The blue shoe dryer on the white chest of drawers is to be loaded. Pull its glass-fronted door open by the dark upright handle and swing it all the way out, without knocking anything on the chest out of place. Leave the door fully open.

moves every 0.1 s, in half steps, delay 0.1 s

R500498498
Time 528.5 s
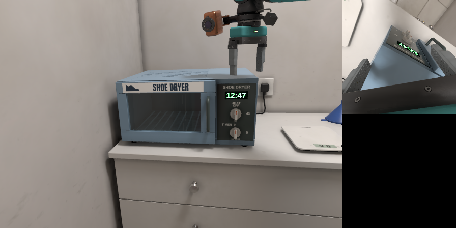C515 R557519428500600500417500444110

R495486486504502502500
R486470465510504504490
R471458439518508507500
R458460414523512511470
R447480403529514513500
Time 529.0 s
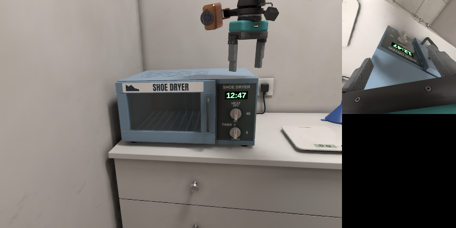C515 R553515422498600506415501447090

R443506399531514516476
R440536409531514516500
R442562421531514518492
R445584443531514518500
R448598463531514520500
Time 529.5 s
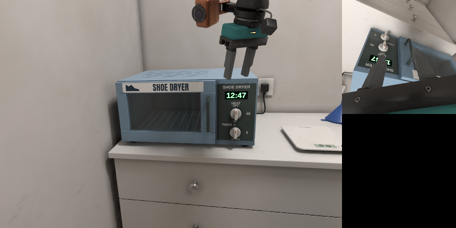C515 R541520404490595529410503457048

R453598484527512517500
R462586500523510517500
R476560507515508511500
R488532505508504506500
hold
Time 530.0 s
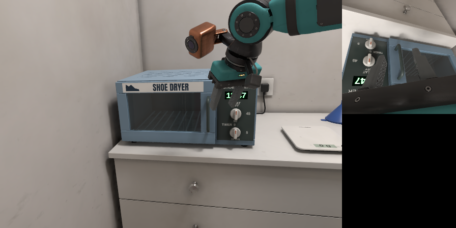C515 R532538401483587546406501465048

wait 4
R504496500
hold
hold
R504496498
hold
hold
hold
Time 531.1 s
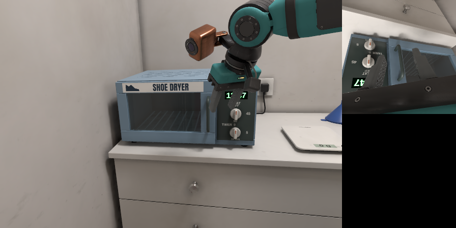C515 R532539402483587547406500465048

R489512523506514502497
R478524549512528503492
R471536571516538503500
R474536577518540503495
R482532573518540503500
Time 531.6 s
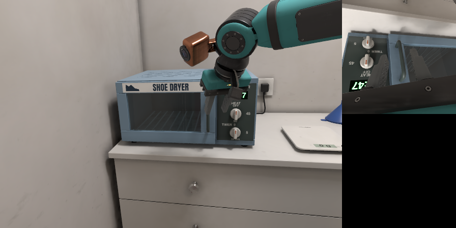C515 R529543410489584554402501480035

R491528570518538503500
R495524562514528503500
R497520552508516502500
R500510534
R503504516502502500500
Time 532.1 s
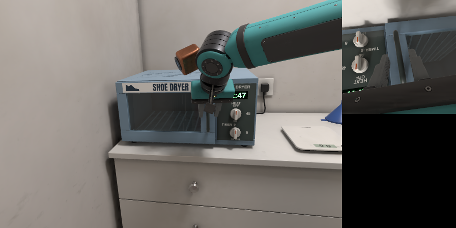C515 R526549424500578563400500501035

R504498504
R502498498500500500465
R502498500500500500500
R502498500
hold
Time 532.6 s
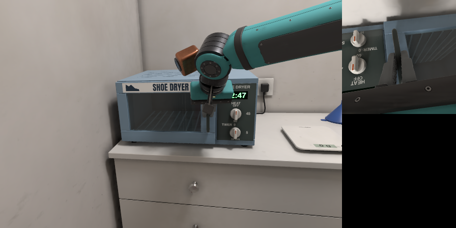C515 R526550425501578563400500501010

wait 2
R501496488
R497496476
R492496462
R485496445502502500500
R474496425
R466496418
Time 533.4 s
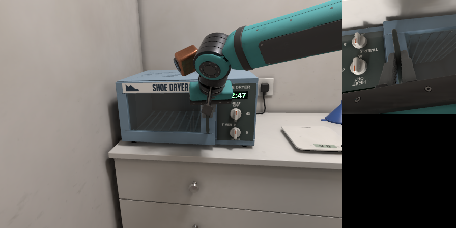C515 R525550421501578563400500502010

R454496410504500500500
R443496401506502498500
R429496396508502498500
R421496398508500498500
R411496404508500498500
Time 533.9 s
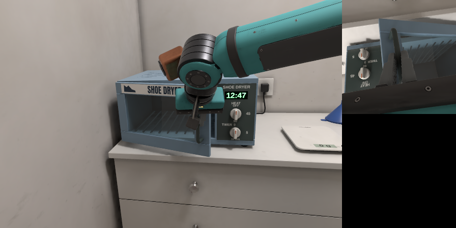C515 R515549402503575567400499505010

R404496409508500498500
R398496419508500498500
R391496427508500498500
R387496434510500498500
R383496444510500498500
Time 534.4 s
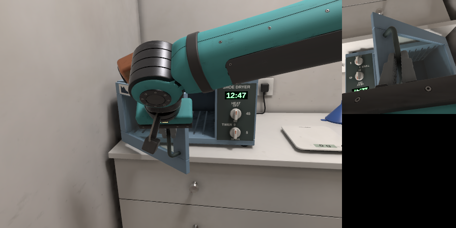C515 R494549383504570572400499506010

R378496452508500498500
R378496462506502498500
R381496472506502498500
R391496481
R410496490
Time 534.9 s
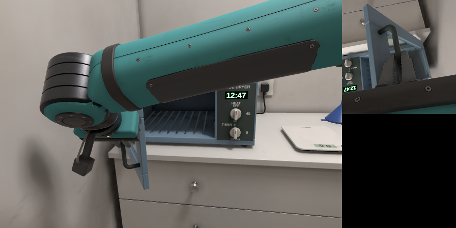C515 R469549373506565576400499509010

R432496497
R460496500
hold
hold
hold
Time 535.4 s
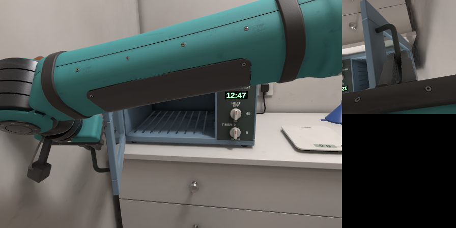C515 R455549371506564577400499509010

R502496502500500498512
hold
hold
hold
R504496496
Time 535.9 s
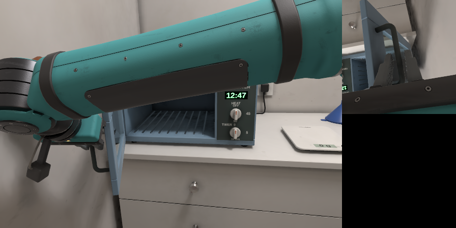C515 R455549371507564577400500509022

R501496474498496500500
R501496446496490500500
R510494422496478500500
R524492415494468500500
R551490434494462500500
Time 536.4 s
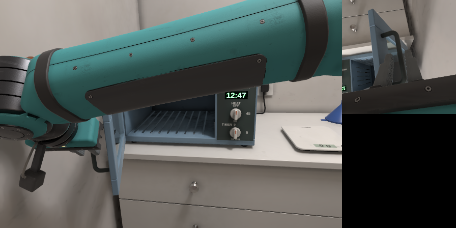C515 R455549363501565576400501501022

R572490459494460502500
R587492490494462500500
R591492514494462500500
R582492540494462500500
R565492559494464500500
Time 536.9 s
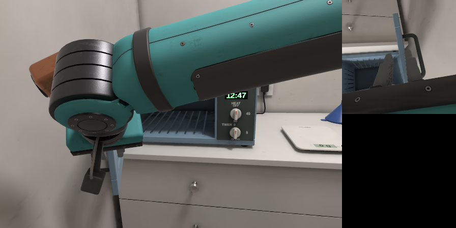C515 R470547357481568571404501473022

R529494567494468498500
R491496564496474498500
R460496542
R445496517
R436494499
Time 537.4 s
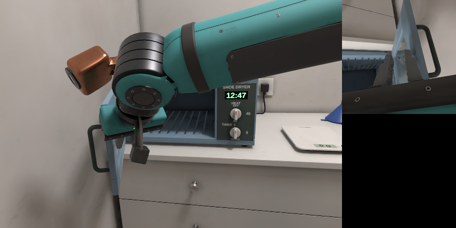C515 R471547369468571563411500455022

R430496493
R426496494
R426498498
R430498501
R438498503
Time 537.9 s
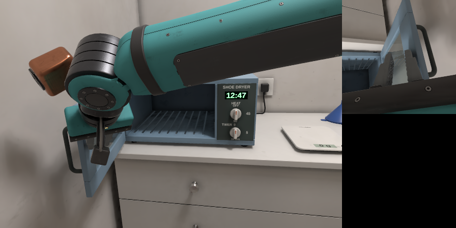C515 R456547369468570563411501455022

R452496504
R466496502
R482496501
hold
hold
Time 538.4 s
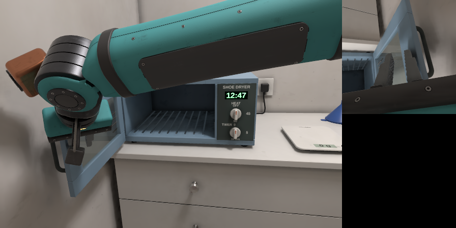C515 R448547369469571563411501455021

R496496500500498502500
hold
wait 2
R521496485494498502500
R546494468486498501533
R573490445476496501500
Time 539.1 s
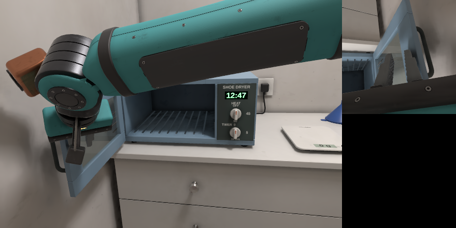C515 R449547369468572562411500455022

R589482432466494498540
R596476425460494496531
R596472421458494496538
R594468414460494496500
R590462414462494496507
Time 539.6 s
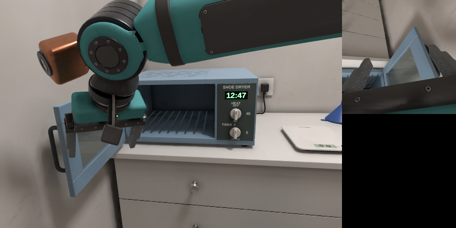C515 R466543354468585541413490452108

R578462424468494496500
R563466437474496497500
R540478460482498499500
hold
hold
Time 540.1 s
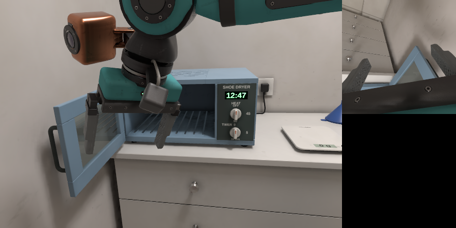C515 R480537340468592523414482452110

hold
hold
hold
hold
hold
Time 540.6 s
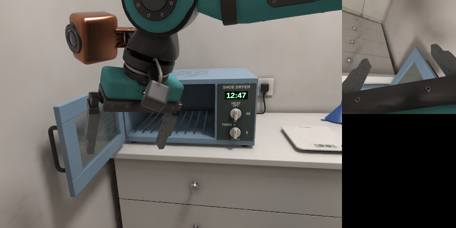C515 R480537340468592522414481453110

hold
hold
hold
hold
hold
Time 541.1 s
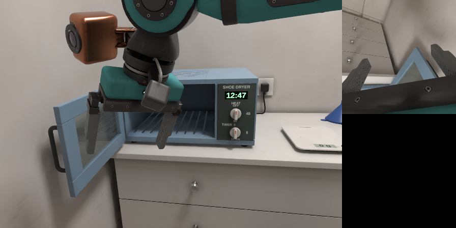C515 R480537340468592522414481453110

done
